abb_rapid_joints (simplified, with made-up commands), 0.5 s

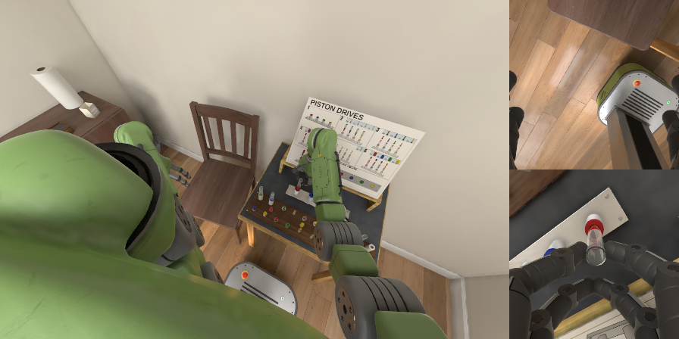R joints -25 33 6 65 133 131 102, 563 34 116, 0 1 -100, 55 83 1, 10, tips 18 -11 146, 18 15 146, -18 4 147, -18 -6 146. L joints 60 -36 88 59 57 -143 117, 258 504 185, 0 0 -100, 51 -86 0, 126, tips 18 74 147, 18 -74 147, -18 -74 147, -18 74 147. Torso joints 756. Base. Camera 94 35 822, 49 26 -84, 47 -88 0
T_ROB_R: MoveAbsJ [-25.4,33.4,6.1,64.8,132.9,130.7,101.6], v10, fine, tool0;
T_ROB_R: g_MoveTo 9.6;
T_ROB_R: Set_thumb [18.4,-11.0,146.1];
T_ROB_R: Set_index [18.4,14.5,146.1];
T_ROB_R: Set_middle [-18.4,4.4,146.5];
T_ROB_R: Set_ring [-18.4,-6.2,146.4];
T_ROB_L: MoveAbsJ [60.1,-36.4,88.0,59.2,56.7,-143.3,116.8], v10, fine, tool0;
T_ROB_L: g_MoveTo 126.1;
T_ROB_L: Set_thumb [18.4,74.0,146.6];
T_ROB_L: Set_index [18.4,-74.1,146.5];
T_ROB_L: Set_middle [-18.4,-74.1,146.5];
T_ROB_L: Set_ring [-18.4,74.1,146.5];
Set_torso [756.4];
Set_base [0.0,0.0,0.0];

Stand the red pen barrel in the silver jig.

T_ROB_R: MoveAbsJ [-25.5,33.4,6.4,64.7,132.4,131.3,101.2], v10, fine, tool0;
T_ROB_R: g_MoveTo 12.5;
T_ROB_R: Set_thumb [18.4,-12.2,146.2];
T_ROB_R: Set_index [18.4,16.7,146.3];
T_ROB_R: Set_middle [-18.4,6.5,146.9];
T_ROB_R: Set_ring [-18.4,-8.4,146.9];
T_ROB_L: MoveAbsJ [60.1,-36.4,88.0,59.1,56.7,-143.3,116.9], v10, fine, tool0;
Set_base [-0.1,0.0,0.0];
